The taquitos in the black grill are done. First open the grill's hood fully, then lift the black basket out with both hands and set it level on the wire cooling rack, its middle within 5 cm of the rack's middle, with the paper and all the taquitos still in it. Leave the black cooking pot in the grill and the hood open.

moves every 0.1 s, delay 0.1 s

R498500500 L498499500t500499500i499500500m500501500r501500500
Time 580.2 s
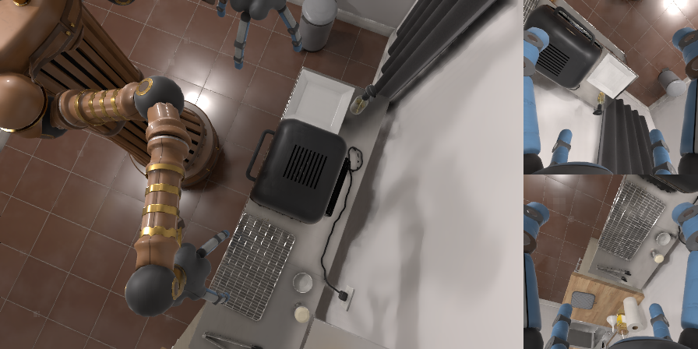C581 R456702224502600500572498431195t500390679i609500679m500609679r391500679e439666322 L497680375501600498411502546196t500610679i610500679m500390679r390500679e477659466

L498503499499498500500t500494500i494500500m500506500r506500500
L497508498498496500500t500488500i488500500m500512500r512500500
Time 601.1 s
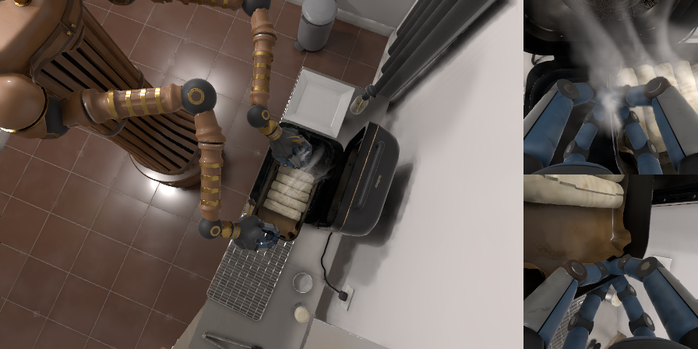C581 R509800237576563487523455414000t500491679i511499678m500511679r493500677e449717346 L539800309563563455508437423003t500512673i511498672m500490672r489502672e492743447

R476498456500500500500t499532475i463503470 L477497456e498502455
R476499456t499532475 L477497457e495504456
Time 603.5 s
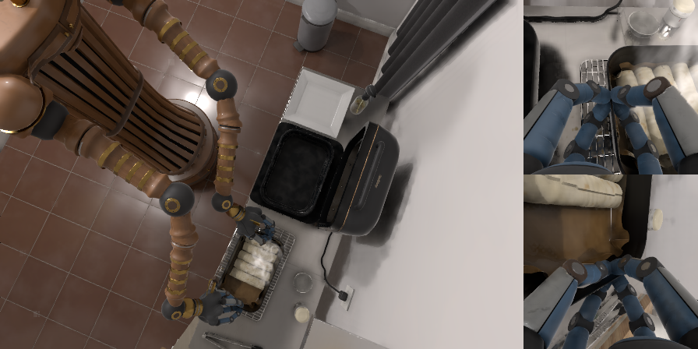C581 R474831167577563486521455413001t500491679i511499678m500511679r493501677e431741271 L506830239562563453506437423003t500512673i511499672m500490672r490503672e463747369

R499502502
R499503502t500524483i471502480m500466475r530499477 L499507503t500487491i479502485m499520485r520496486
Rt500509495i490501494m500487493r511500493 Lt500495497i492501495m500507496r507497496
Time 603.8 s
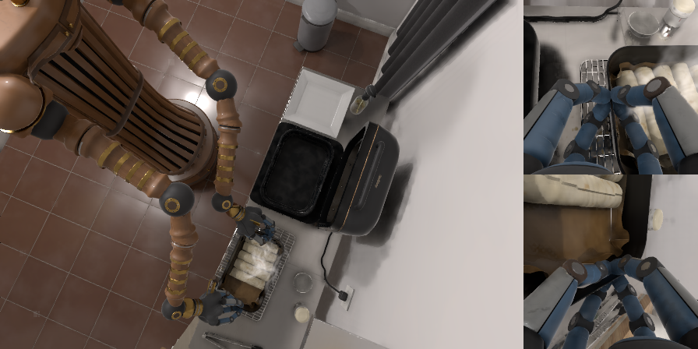C581 R474831167576563486521455413001t500491679i511499678m500512679r493501677e431741271 L506830239562563453506437423003t500512673i511499672m500490672r490503672e463747369

Rt500499500i501500500m500501500r499500500 Lt500501500i501500500m500499500r500499500
Rt500499500 Lr499499500
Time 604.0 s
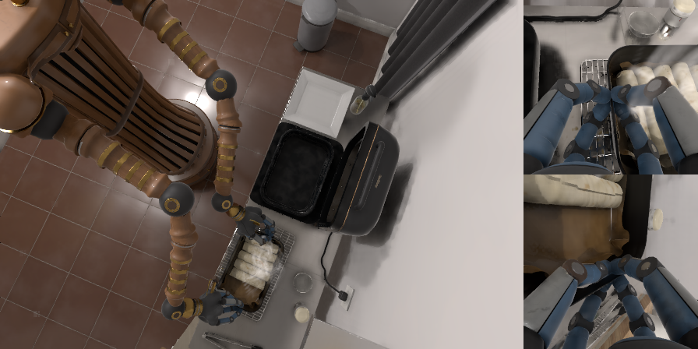C581 R474831167577563485521455413002t500490679i512499678m500512679r493501677e431741271 L505830239562563453506437423004t500514674i512499672m500490672r489504672e463747369

Rt500498499i501500499m500500499r499500499 Lt500501499i502499500m501497500r498501499
Rt500498499i501500499m500500498r499499499 Lt500502500i502499500m501497501r498501500
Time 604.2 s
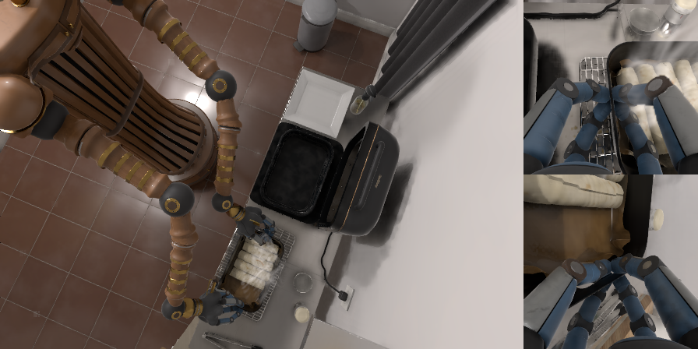C581 R474831167576563486521455413007t500489679i514499679m500515680r491502677e431741271 L505832239562563453506437423006t500515674i514499673m500490671r488502673e463748369

Rt500493500i504500500m500503499r495499500 Lt500503500i502499500m501496501r497500500
Rt500486500i510501500m500509499r488499501 Lm500496501
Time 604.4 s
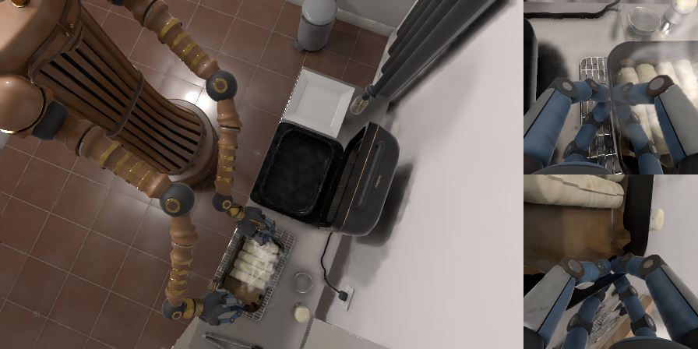C581 R474832167576563486521455413009t500488678i515499678m500516679r490501677e431741271 L505832239562563453506437423009t500517674i515499673m500488672r487503672e463748369

Rt500482500i513501501m500511500r485499502 Lt500502499i501500500m500498500r498500500
Rt500488500i509501501
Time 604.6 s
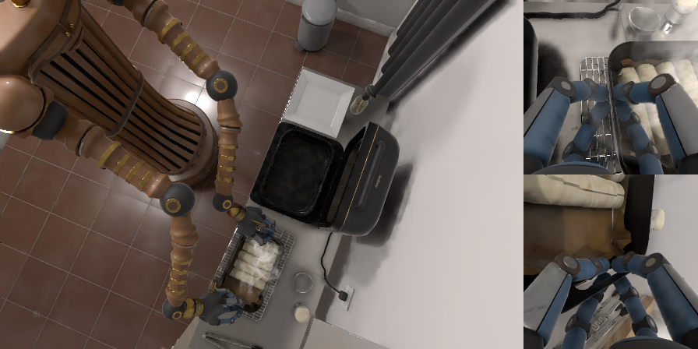C581 R474832167576563486521455413017t500481679i518499678m500518679r486501677e431741271 L506832239562563453506437423012t500518674i516499673m500486672r486503672e463748369

Rt500496500
Rr497500501 Lt500499500
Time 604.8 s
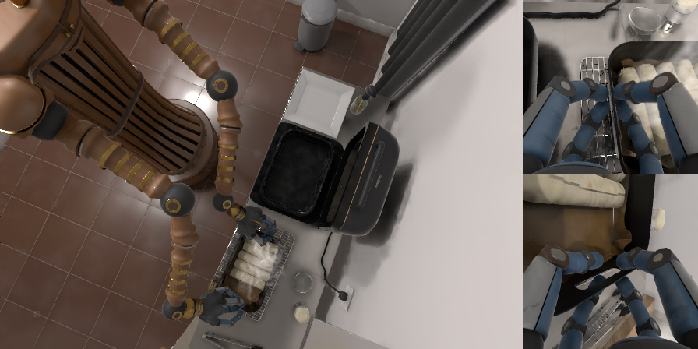C581 R474832167576563486521455413035t500471678i526500678m500525679r477500678e431741271 L506832239562563453506437423014t500519673i516499673m500485672r485503672e463748370

R499497501t500502500 L499497502
R499491501 L499491502
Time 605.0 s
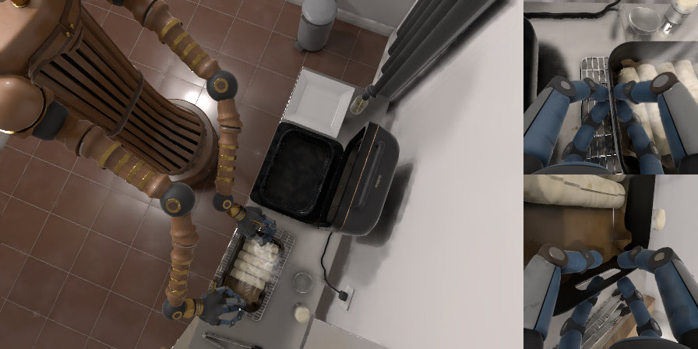C581 R474832167576563486521455413037t500471678i527500679m500527679r474500679e431741271 L506832239562563453506437423014t500519673i516499673m500485672r485503672e464748370

R498484502t500502500 L498484502
R496476503 L497476503
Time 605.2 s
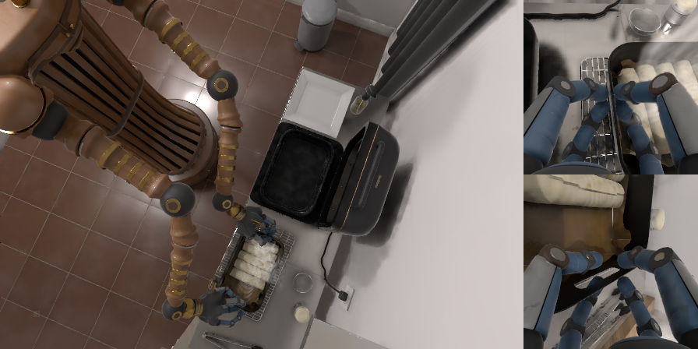C581 R474830167576563486521455413035t500472678i527500679m500527679r474500679e432739272 L505830239562563453506437423013t500518673i516499673m500485672r484503673e465746370

R494470502 L496471506
R488467499 L492469512t500502502i503500502m500496502r496499502
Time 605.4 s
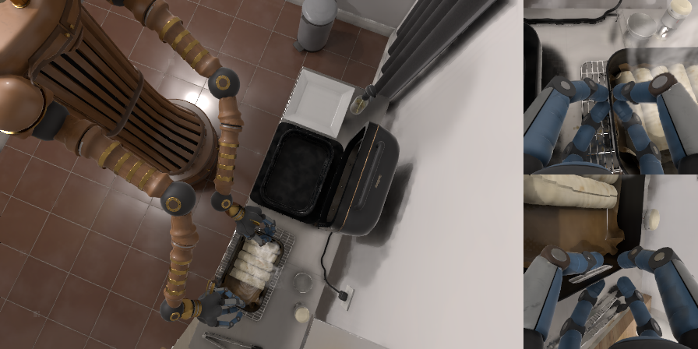C581 R473826167576563486521455413035t500473678i527500679m500527679r474500679e433737272 L505826239562563453506437423013t500518673i516499673m500485672r484503673e466745371

R480469497 L488469518t500506504i507501504m500491505r492499504
R471472493 L484472524t500508504i509501504m500490505r490498505e517483517
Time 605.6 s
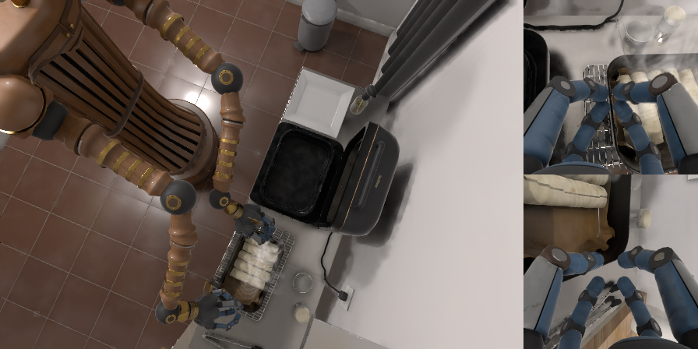C581 R471819167576563486521455413034t500473678i527500679m500527679r474500679e434733273 L503819241562563453506437423014t500519674i517499673m500485672r484502673e469741374

R466474491 L482474529t500507503i508501504m500491504r492498504e517483518
R463475491 L480476531i506501502r495499502
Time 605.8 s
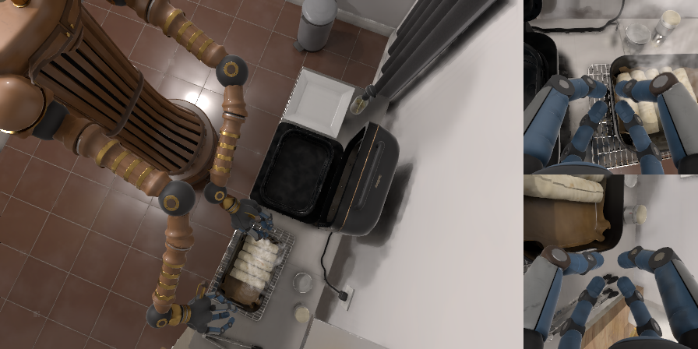C581 R463811165576563485521455413034t500473678i527500679m500527679r474500679e432728269 L499811248562563452506436423029t500525677i523499677m500477677r476501677e476735381

R464475491e490494484 L481476531t500502501m500496501r497499501
R468477492e490496485 L483478528i502500501m500498501r498500501
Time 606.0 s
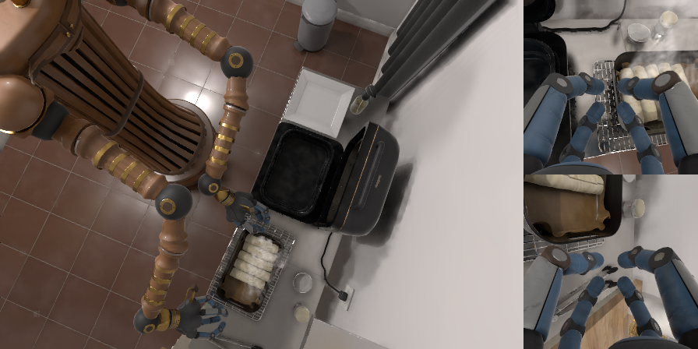C581 R457808163576563486521455413034t500473678i527500679m500527679r474500679e432727268 L496807253562563452505436423033t500527678i526500678m500474678r474500678e478733384

R472481494e491496487 L485482524t500501501
R480486496 L488487518
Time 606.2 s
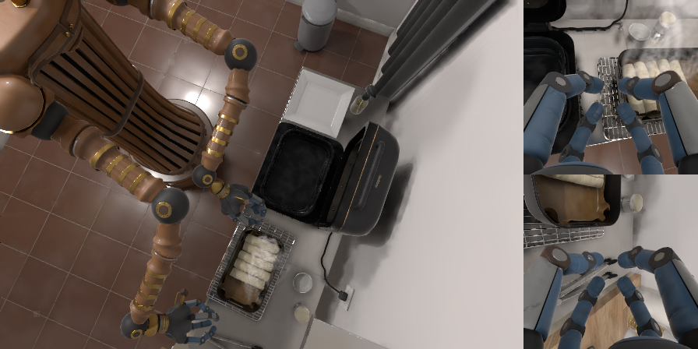C581 R449802161576563486521455413034t500473678i527500679m500527679r474500679e430725265 L492802259562563452505436423036t500528678i528500678m500472678r472500678e481730388

R486490497 L493491512
R493494499 L496495506
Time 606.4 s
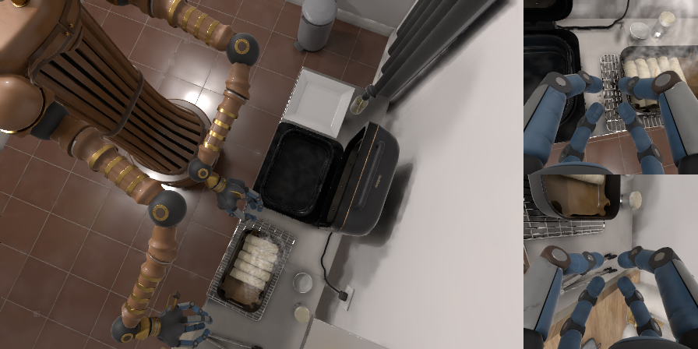C581 R444799160576563486521455413034t500473678i527500679m500527679r474500679e428724262 L489799264562563453506436423037t500528679i528500679m500472679r472500679e483728392

L498499503
hold
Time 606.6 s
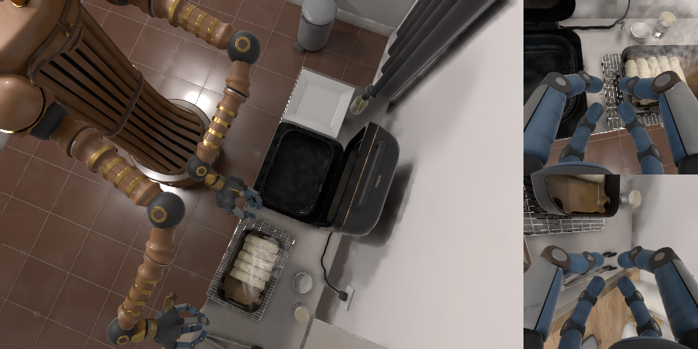C581 R443798159576563486521455413034t500473678i527500679m500527679r474500679e428724262 L489798264562563453506437423037t500528679i528500679m500472679r472500679e483728392

hold
hold
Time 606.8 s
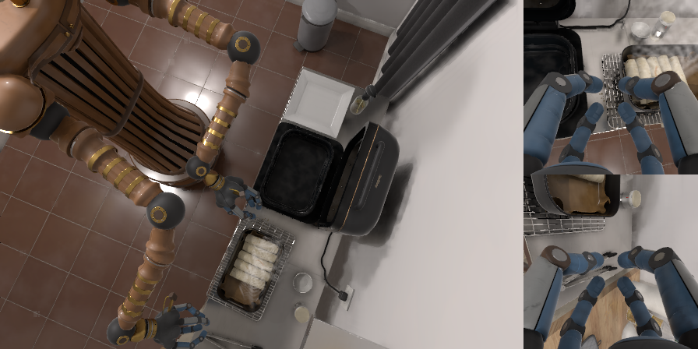C581 R443798159576563486521455413034t500473678i527500679m500527679r474500679e428724262 L489798265562563453506437423037t500528679i528500679m500472679r472500679e483728392

hold
R500498502 L499499502
R500497503 L500499503
L500499503
